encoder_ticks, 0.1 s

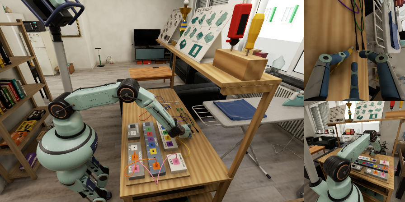R joints 13 64 72 88 40 -66, 737 -6 873, 60 52 -61, 80 -46 40, 29, tips 0 -23 146, 19 11 146, -20 12 146. Torso joints 315. Base. Camera 353 -734 1580, 14 85 -50, 99 -16 0
2193,2771,2871,3054,2507,1291,29,0,-23,146,19,11,146,-20,12,146,315,0,0,2048

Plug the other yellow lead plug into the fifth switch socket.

2177,2797,2813,2978,2500,1365,30,0,-23,146,19,11,146,-21,12,147,315,0,0,2048
